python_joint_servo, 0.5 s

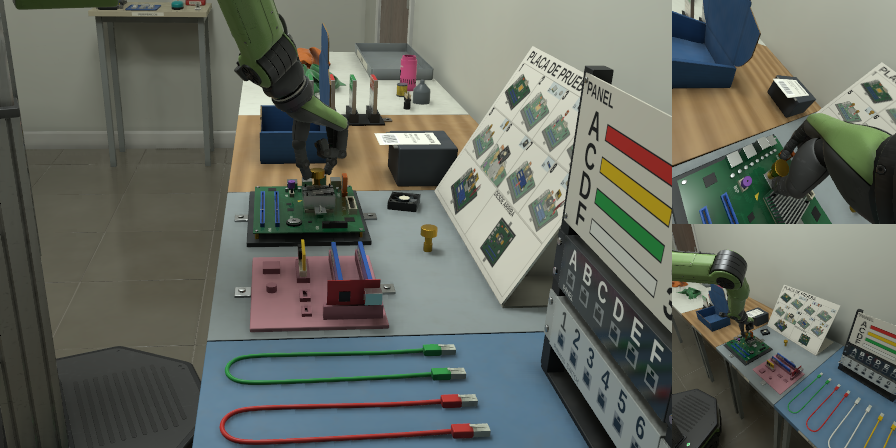R joints -53 103 120 -24 94, 379 -353 872, -2 0 -100, 98 18 -2, 15, tips 14 26 124, 17 68 125, 6 44 73, -10 41 65. Torso joints 728. Base. Camera -95 -1434 1273, 39 83 -39, 91 -42 2
arm.servo_j([-0.926, 1.789, 2.098, -0.416, 1.648])
arm.gripper.move(0.015)
arm.move_thumb(0.014, 0.026, 0.124)
arm.move_index(0.017, 0.068, 0.125)
arm.move_middle(0.006, 0.044, 0.073)
arm.move_ring(-0.010, 0.041, 0.065)
torso.move(0.728)
base.move(0.000, 0.000, 0.000)

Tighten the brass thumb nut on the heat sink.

arm.servo_j([-0.928, 1.780, 2.100, -0.418, 1.638])
arm.gripper.move(0.016)
arm.move_thumb(0.015, 0.025, 0.124)
arm.move_index(0.016, 0.069, 0.125)
arm.move_middle(0.006, 0.044, 0.074)
arm.move_ring(-0.010, 0.041, 0.066)
